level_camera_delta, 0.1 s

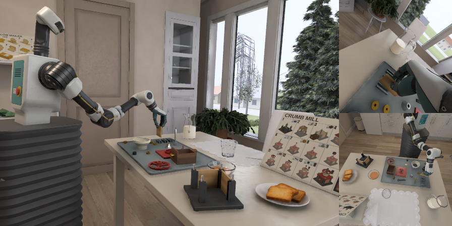R -62 278 1524, 1 100 0, 84 0 54, 2, tips 16 39 124, 20 57 125, 4 54 125, -13 51 121, -27 53 110. Base. Camera 1143, 0 12 99, 100 -3 0

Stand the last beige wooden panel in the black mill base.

R500498500500500500498t501516494i500493497m500496498r500498499l500500500 B500500500
